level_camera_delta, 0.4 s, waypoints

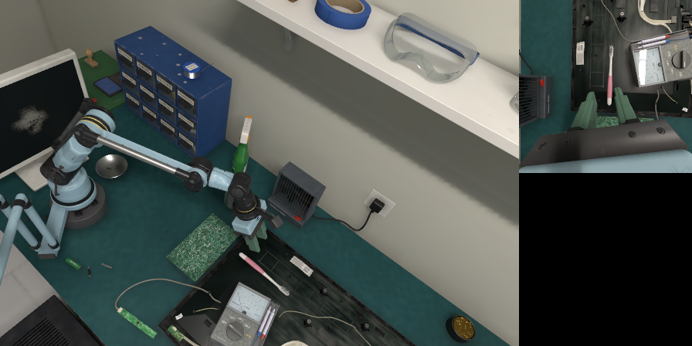R 130 836 423, 34 93 -17, -45 0 -89, 34. Camera 1010, 13 78 61, 99 -16 0

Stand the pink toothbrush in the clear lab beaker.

R562595440501524502500
